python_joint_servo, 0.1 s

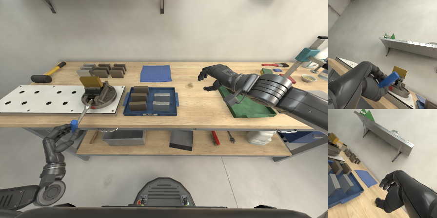R joints 70 69 -62 130 -138 41 -134, 484 -171 173, 53 26 -81, 69 43 58, 31, tips 15 24 124, 21 70 125, 5 69 125, -13 70 122, -27 72 109. L joints -12 92 -58 130 104 94 17, 322 392 52, 94 -31 -13, -33 -77 -55, 16, tips 15 -32 124, 20 -63 125, 4 -63 124, -12 -61 122, -28 -61 110. Torso joints 308. Camera 83 1 464, 65 0 -76, 1 -100 0
right.servo_j([1.219, 1.206, -1.079, 2.264, -2.404, 0.708, -2.346])
right.gripper.move(0.031)
right.move_thumb(0.015, 0.024, 0.124)
right.move_index(0.021, 0.070, 0.125)
right.move_middle(0.005, 0.069, 0.125)
right.move_ring(-0.013, 0.070, 0.122)
right.move_little(-0.027, 0.072, 0.109)
left.servo_j([-0.206, 1.600, -1.005, 2.262, 1.815, 1.640, 0.292])
left.gripper.move(0.016)
left.move_thumb(0.015, -0.032, 0.124)
left.move_index(0.020, -0.063, 0.125)
left.move_middle(0.004, -0.063, 0.124)
left.move_ring(-0.012, -0.061, 0.122)
left.move_little(-0.028, -0.061, 0.110)
torso.move(0.308)

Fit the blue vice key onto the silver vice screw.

right.move_little(-0.027, 0.073, 0.109)
left.servo_j([-0.201, 1.594, -1.000, 2.258, 1.814, 1.635, 0.289])
left.gripper.move(0.002)
left.move_thumb(0.014, -0.058, 0.113)
left.move_index(0.020, -0.047, 0.119)
left.move_middle(0.004, -0.057, 0.122)
left.move_ring(-0.012, -0.056, 0.120)
